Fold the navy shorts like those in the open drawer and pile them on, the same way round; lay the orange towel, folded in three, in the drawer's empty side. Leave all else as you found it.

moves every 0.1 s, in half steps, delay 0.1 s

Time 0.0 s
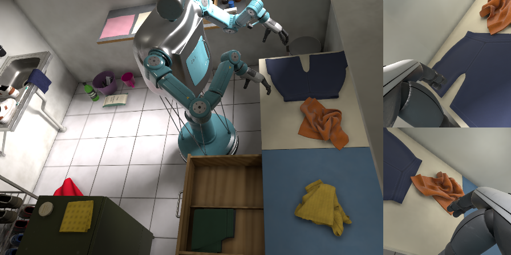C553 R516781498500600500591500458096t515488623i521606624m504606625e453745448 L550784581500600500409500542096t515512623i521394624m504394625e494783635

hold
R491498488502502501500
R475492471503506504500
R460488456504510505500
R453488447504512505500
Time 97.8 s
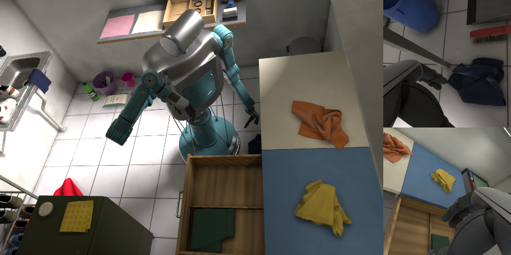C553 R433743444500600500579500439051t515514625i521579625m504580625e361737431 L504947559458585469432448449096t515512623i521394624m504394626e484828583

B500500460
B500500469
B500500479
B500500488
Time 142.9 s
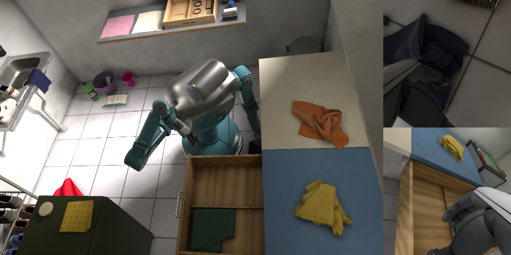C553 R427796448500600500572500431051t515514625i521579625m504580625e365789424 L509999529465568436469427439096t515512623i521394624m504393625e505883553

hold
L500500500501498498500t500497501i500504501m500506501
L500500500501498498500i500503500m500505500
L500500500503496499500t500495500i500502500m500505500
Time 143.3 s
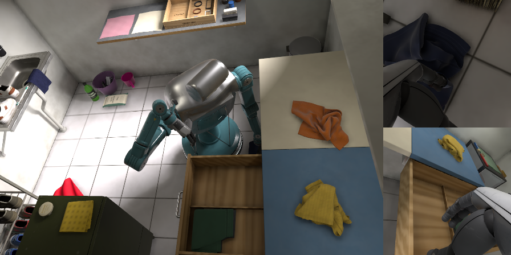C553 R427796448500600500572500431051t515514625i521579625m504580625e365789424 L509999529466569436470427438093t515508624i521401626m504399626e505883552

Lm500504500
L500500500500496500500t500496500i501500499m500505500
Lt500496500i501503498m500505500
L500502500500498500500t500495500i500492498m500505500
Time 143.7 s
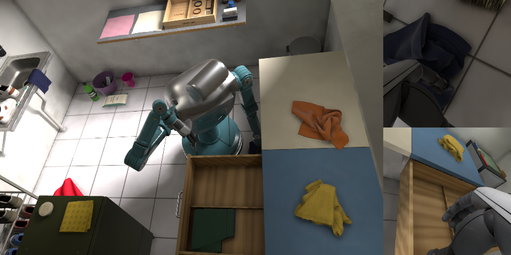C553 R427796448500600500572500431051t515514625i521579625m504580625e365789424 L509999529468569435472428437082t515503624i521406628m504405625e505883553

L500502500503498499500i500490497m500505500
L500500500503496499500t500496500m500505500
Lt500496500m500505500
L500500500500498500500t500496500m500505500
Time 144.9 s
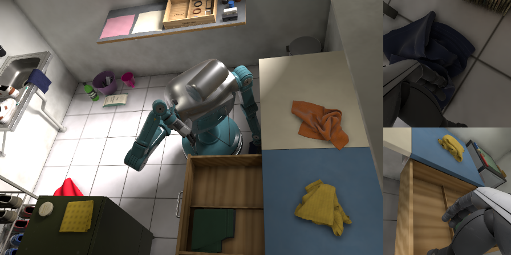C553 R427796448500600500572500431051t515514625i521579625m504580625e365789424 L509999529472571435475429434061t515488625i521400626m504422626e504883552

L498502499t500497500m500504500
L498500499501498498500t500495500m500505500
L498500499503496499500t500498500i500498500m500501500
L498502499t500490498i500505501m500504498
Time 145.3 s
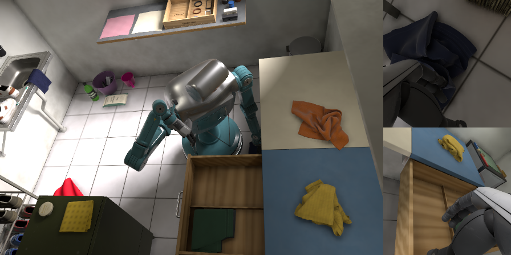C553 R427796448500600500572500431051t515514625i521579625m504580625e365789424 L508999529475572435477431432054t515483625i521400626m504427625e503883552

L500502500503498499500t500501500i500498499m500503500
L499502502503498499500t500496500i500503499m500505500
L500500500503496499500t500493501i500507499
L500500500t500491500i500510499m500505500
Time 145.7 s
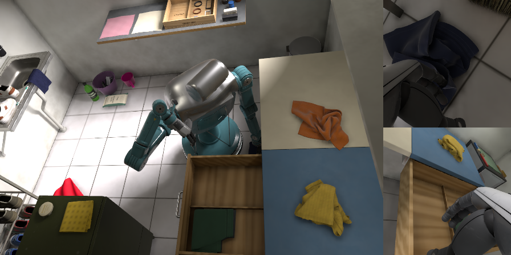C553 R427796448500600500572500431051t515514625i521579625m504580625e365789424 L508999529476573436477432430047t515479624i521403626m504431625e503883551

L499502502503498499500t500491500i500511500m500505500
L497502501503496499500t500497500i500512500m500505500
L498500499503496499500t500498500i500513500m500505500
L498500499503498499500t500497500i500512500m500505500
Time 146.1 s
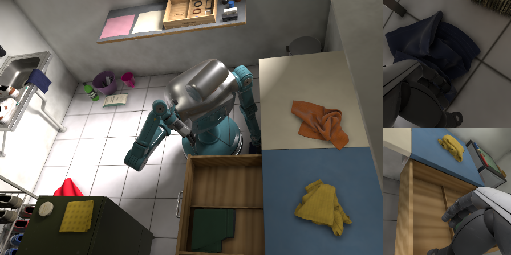C553 R427796448500600500572500431051t515514625i521579625m504580625e365789424 L508999529478575437479433428027t515470624i521420625m504438625e502883551

L500502500503498499500i500512500m500505500
L499502502503496499500t500497500i500505500m500505500
Lt500496500i500505500m500505500
L498500499503498499500i500505500m500505500
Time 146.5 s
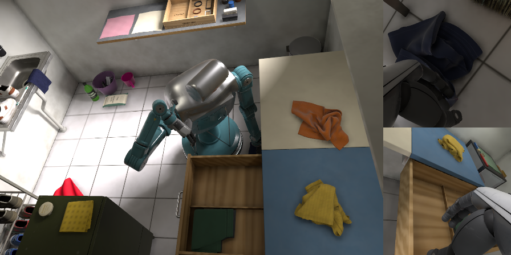C553 R427796448500600500572500431051t515514625i521579625m504580625e365789424 L508999530480576438480435427016t516468625i521429625m504443625e502883550

Lt500496500m500505500
Lt499496500i500506500m500505500
Lt499496500i500506500m500505500
Lt500495500i500506500m500505500
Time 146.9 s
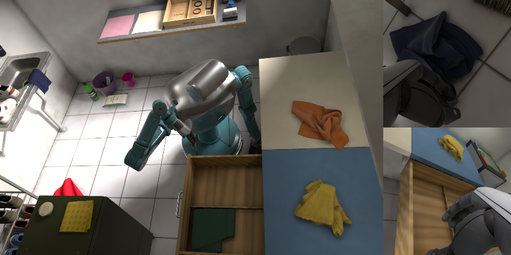C553 R427796448500600500572500431051t515514625i521579625m504580625e365789424 L508999529480576439480436426006t515463625i521435626m504449625e501883550

Lt500495500i500506500
Lt500495500i500506500
Lt500494500i500506500
Lt500494499i500507499
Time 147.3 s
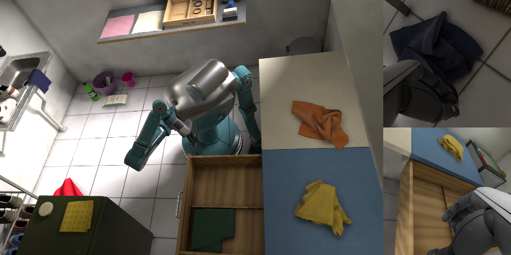C553 R427796448500600500572500431051t515514625i521579625m504580625e365789424 L508999529480576439480436426000t515458625i521443626m504452626e502883550

Lt500494499i500507499
Li500507499
Li500507499
L499500502t500491497m500503498
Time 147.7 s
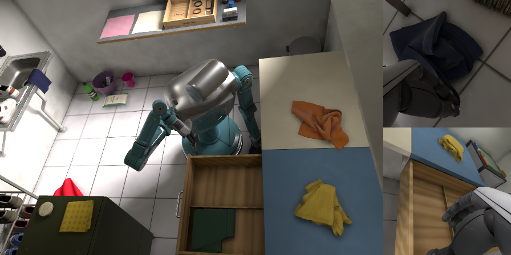C553 R427796448500600500572500431051t515514625i521579625m504580625e365789424 L508999529480576439480436426000t515458626i521446627m504452626e502883550

Lt502475490i498515493m501508495
Lt505460480i497524487m501513492
Lt507454474i497529483m501515491
hold
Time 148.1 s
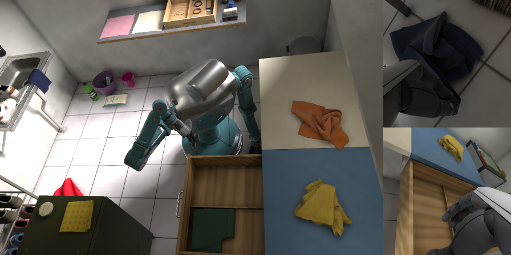C553 R427796448500600500572500431051t515514625i521579625m504580625e365789424 L508999530480576439480436426000t514454625i521447626m505452625e501883550

Lt507458475
Li496528484
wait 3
L497496501
L495490502
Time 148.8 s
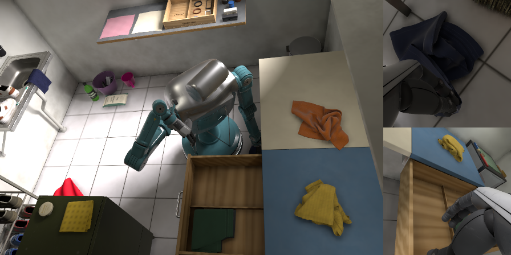C553 R427796448500600500572500431051t515514625i521579625m504580625e365789424 L508999530480576439480436426000t514452624i522448626m504454625e501883552

L491482504
L487474507
L485468508
L485466508
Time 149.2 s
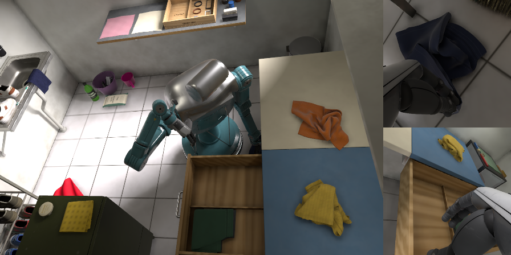C553 R427796448500600500572500431051t515514625i521579625m504580625e365789424 L506999531480577439480436426000t514451624i522448626m504454625e494882560

L485468508e473484549
L485472506e485486544
L488478505e490488531
L492486502e490492519
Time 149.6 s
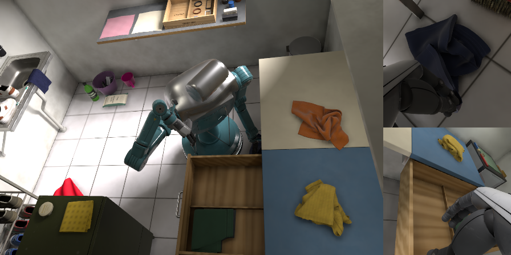C553 R427796448500600500572500431051t515514625i521579625m504580625e365789424 L503995532481577439480436426000t514451624i522448626m504454625e488879570

L496492503e495496509
hold
hold
hold
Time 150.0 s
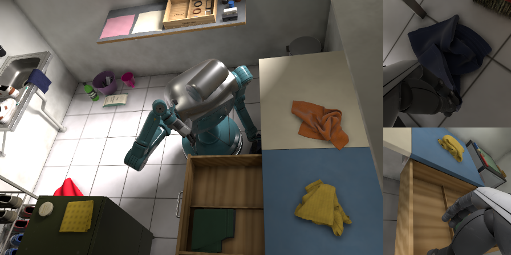C553 R427796448500600500572500431051t515514625i521579625m504580625e365789424 L502994533480577439480436426000t514451624i522448626m504454625e486878573

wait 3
R500496500 L501496498
R499486502e497488505 L502488496e499490502
R498478504e493478510 L502480496498500499500e499482502
R498470504498500499500e491472513 L501472498e499472502
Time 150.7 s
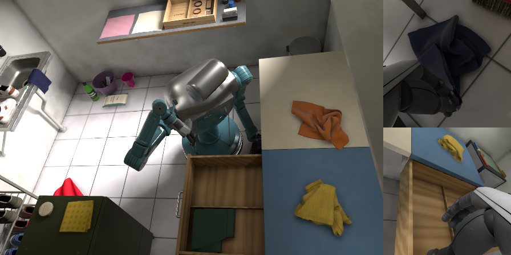C553 R427795448500600500572500431051t515514625i521579625m504580625e365788424 L502993532480576439480436426000t514451624i522448626m504453625e486877573

R499464502e491468513 L500464500e498466504
R499456502e491462516 L500456500e496460507
R499448502e493456517 L500450500e492458511
R499446502e496456516 L500446500e490458515
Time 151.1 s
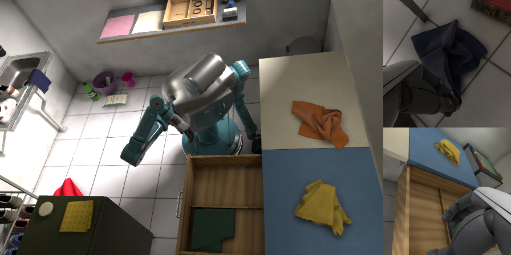C553 R426786449500600499572499431051t515514625i521579625m504580625e363778428 L502984532481576438480435427000t514451624i522448626m504453625e485868575

R500450500e497458514 L499448497e492458514
R500456500e494462515 L499454497e496460507
R500458500498500499500e491462516 L500458500e498462504
R500458500e491462516 L500458500e497462505
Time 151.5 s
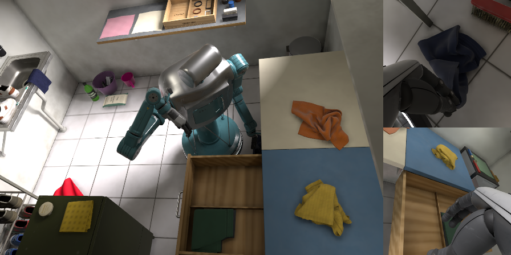C553 R426775449500600499572499431051t515514625i521579625m504580625e362769431 L502973531481576438480435427000t514451624i522448626m504453625e484859577

R500460500e492464514 L500460500e498462504
R500458500e494462515 L500460500e498462504
R499458502e494462515 L500460500e498462504
R499460502e493464512 L500460500e498462504
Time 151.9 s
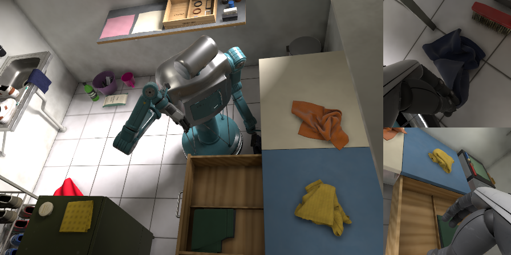C553 R426766449500600498572499431051t515514625i521579625m504580625e361761434 L502964532481576438480435427000t514451624i522448626m504453625e483851578

R500462500e493464512 L500460500e499462502
R501458498e495462513 L500458500e497460505
R500458500e495462513 L500458500e497460505
R500460500e495464513 L500460500e498462504
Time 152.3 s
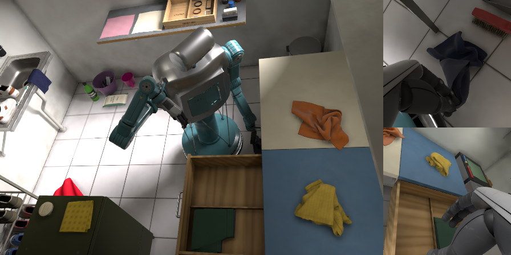C553 R426757449500600498572499431051t515514625i521579625m504580625e359753437 L502955532481576438480435427000t514451624i522448626m504453625e483843579

R500462500e495464513 L500462500e499462502
R500462500e496464512 L499462502e499462502
R500464500e496464512 L499462502e499460502
R500460500500500500500e496462512 L500458500e498460504
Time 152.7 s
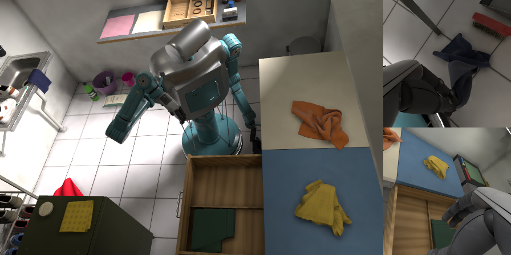C553 R426750449500600499572499431051t515514625i521579625m504580625e359747439 L502948532481576438480435427000t514451624i522448626m504453625e483837579

R501460498e496462512 L500460500e499460502
R501460498e496462512 L499460502e499460502
R500462500e496462512 L500460500e499460502
R500460500e497462510 L500460500e499460502
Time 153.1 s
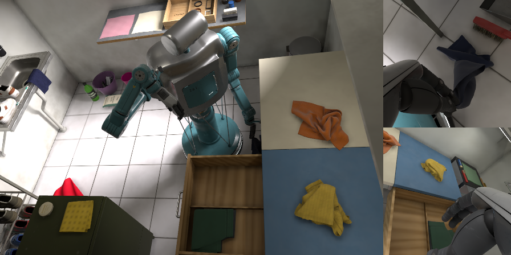C553 R426740449500600499572499431051t515514625i521579625m504580625e358737442 L502938532481576438480435427000t514451624i522448626m504453625e482826579

R501460498e499462511 L500458500e499460502
R501460498e499462511 L499458502e501458503
R500460500e499462511 L499458502e502458501
R500458500500500500500e499460511 L500458500e500458500
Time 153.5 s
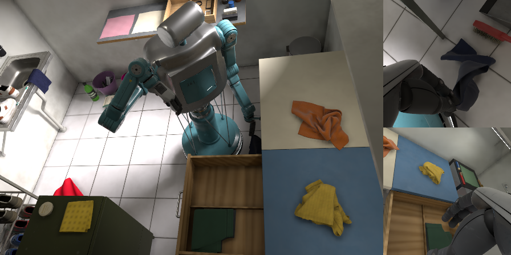C553 R426732449500600499572499431051t515514625i521579625m504580625e357729444 L502930532481576438480435427000t514451624i522448626m504453625e482817580

R501458498e500462509 L500458500e500458500
R501464498e498464508 L499464502e503458495
R501472498500500500500e495468509 L499470502e509458487
R501480498e497478505 L499478502e507470490
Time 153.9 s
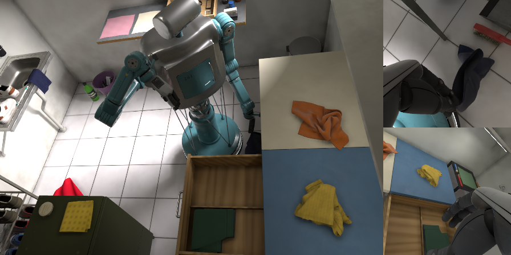C553 R427724449500600499572499431051t515514625i521579625m504580625e357722446 L502921532481576438480435427000t514451624i523448626m504453625e483808578

R501488498 L499486502502500501500e502484496
hold
L500498500
hold
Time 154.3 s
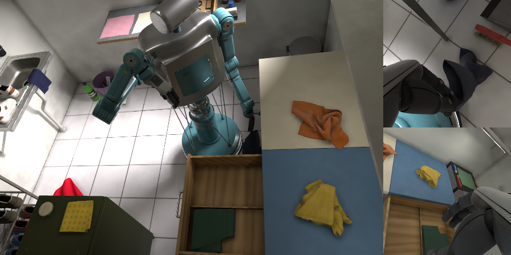C553 R427722448500600499572499431051t515514625i521579625m504580625e357720447 L502919533480576439480436426000t514451624i523448626m504453625e484806578

hold
R500498500502500501500
hold
R500498500500500500500
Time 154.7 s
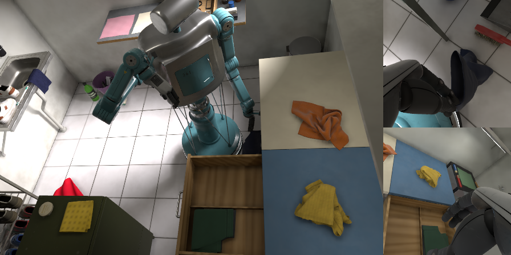C553 R427722448500600500572500431051t515514625i521579625m504580625e357720446 L502919533480576439480436426000t514451624i523448626m504453625e484806578

hold
hold
hold
R500500500 B500500501
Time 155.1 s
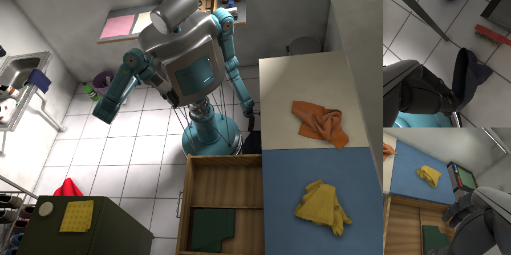C553 R427721448500600499572500431051t515514625i521579625m504580625e357720447 L502919533480576439480436426000t514451624i523448626m504453625e484806578

B499500508
B497499520
B496498533
B495497545
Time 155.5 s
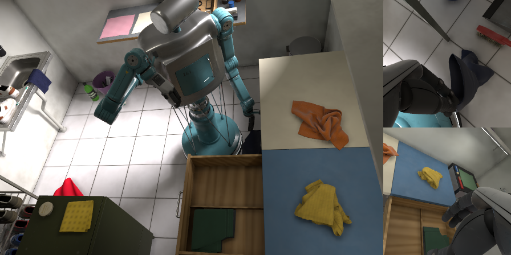C553 R430721449500600500574500433051t515514625i521579625m504580625e360720445 L502919535482576438482436426000t514451624i523448626m504453625e483806580

B493497555
B492496564
B491496570
B491496573
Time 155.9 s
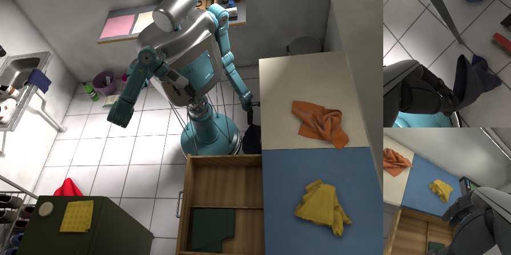C553 R445721453500600500584500446051t515514625i521579625m504580625e377720438 L503919550492576436495435424000t514451624i523448626m504453625e476806591

B491495573
B491495572
R498500499 B491496568
B492497562
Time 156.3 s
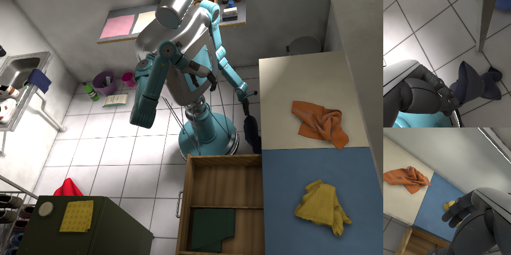C553 R467721464500600499595500469051t515514625i521579625m504580625e408720432 L499919572509576436514435425000t513449623i523449625m504452625e461806607

Li495526485 B494497554
Lt508463477 B495497544
B496498531
B498499518
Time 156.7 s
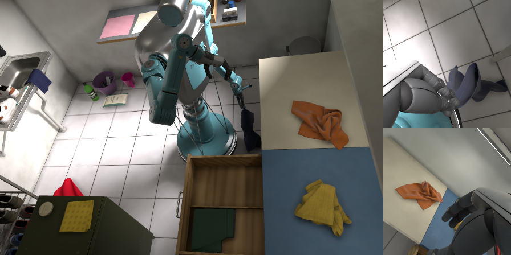C553 R479721473500600499599500483051t515514625i521579625m504580625e422720432 L494919584518576438524435428000t513449623i523449625m504452625e454806612

hold
hold
hold
hold
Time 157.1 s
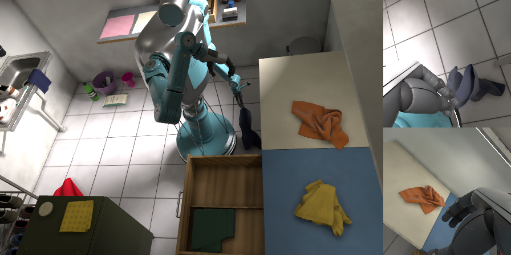C553 R481721475500600499599500486051t515514625i521579625m504580625e425720432 L493919587520576439527435428000t513449623i523449625m504452625e452806613

hold
hold
hold
hold
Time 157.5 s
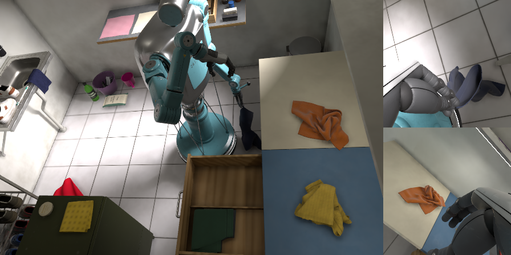C553 R481721475500600499599500486051t515514625i521579625m504580625e425720432 L493919587520576439527435428000t513449623i523449625m504452625e452806613

hold
hold
hold
hold
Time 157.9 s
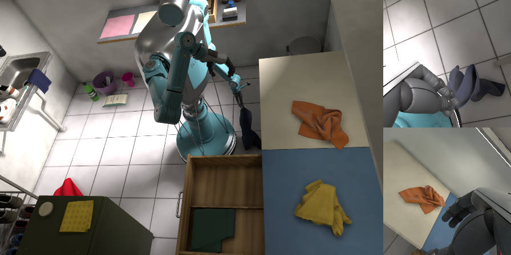C553 R481721475500600499599500486051t515514625i521579625m504580625e425720432 L493919587520576439527435428000t513449623i523449625m504452625e452806613

hold
hold
hold
hold
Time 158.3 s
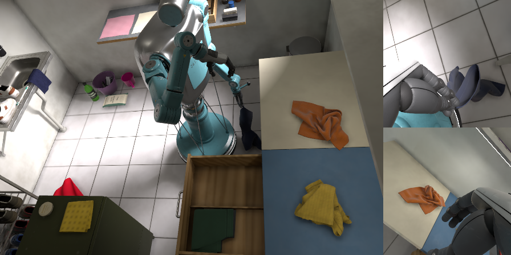C553 R481721475500600499599500486051t515514625i521579625m504580625e425720432 L493919587520576439527435428000t513449623i523449625m504452625e452806613

hold
hold
hold
hold
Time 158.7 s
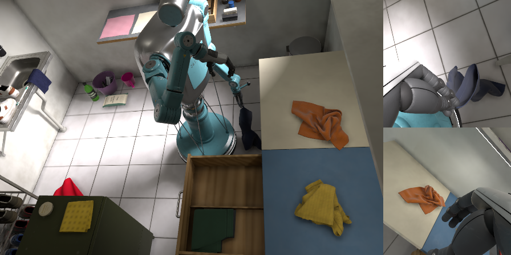C553 R481721475500600499599500486051t515514625i521579625m504580625e425720432 L493919587520576439527435428000t513449623i523449625m504452625e452806613

hold
hold
hold
hold
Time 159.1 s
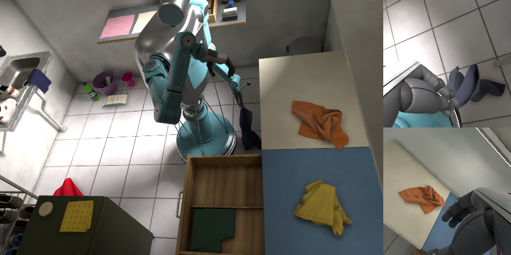C553 R481721475500600499599500486051t515514625i521579625m504580625e425720432 L493919587520576439527435428000t513449623i523449625m504452625e452806613

hold
hold
hold
hold
hold
